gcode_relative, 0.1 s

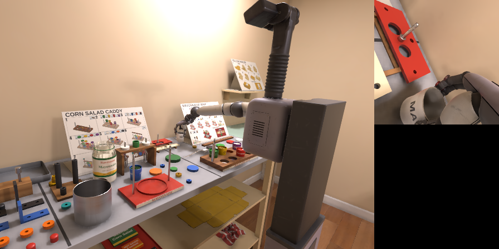R 729 -167 922, 9 -8 -99, 95 30 7, 46, tips 13 10 104, 20 69 105, 5 69 105, -8 34 52. Base. Camera -300 753 1317, 71 -67 -23, -68 -73 6

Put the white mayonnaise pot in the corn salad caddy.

G91 G1 X-15.4 Y0.8 Z5.1 A0.0 B0.0 C4.0 S31.4
